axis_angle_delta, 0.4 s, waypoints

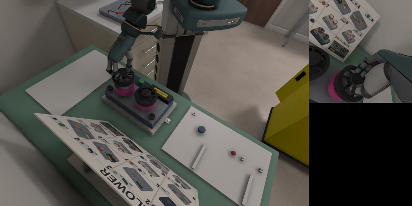R 292 -403 171, -1 0 -100, 48 -88 0, 27, tips 15 25 124, 24 67 126, 6 68 125. Base. Camera 716 -421 563, -54 20 -81, 26 96 6

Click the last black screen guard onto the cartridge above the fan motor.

position: 0.2 0.2 -0.8; rotation: 0.32 0.04 -0.95 0.2; gripper: 1.3; thumb: 0.2 1.7 -0.4; index: -0.1 -0.9 -0.2; middle: 0.0 -0.8 -0.2
base: 0.0 0.0 0.0
